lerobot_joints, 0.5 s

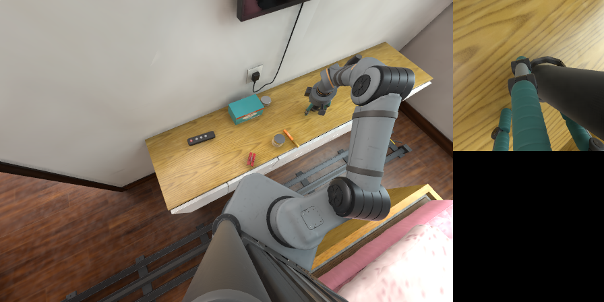R joints 37 -59 55 80 -40 38 -30, 697 26 583, 34 -15 -93, 85 -38 37, 79. Torso joints 485. Base. Camera -11 196 1293, 32 18 -93, 49 -87 0
{"j1.pos": 37.4, "j2.pos": -59.5, "j3.pos": 54.9, "j4.pos": 80.4, "j5.pos": -39.7, "j6.pos": 38.1, "j7.pos": -30.0, "grip.pos": 62, "t1.pos": 484.9, "forward.pos": 0.0, "left.pos": 0.0, "turn_left.pos": 0.0}

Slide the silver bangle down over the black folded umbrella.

{"j1.pos": 37.4, "j2.pos": -59.5, "j3.pos": 54.9, "j4.pos": 80.4, "j5.pos": -39.6, "j6.pos": 38.1, "j7.pos": -30.0, "grip.pos": 77, "t1.pos": 484.9, "forward.pos": -0.2, "left.pos": 0.1, "turn_left.pos": 0.0}
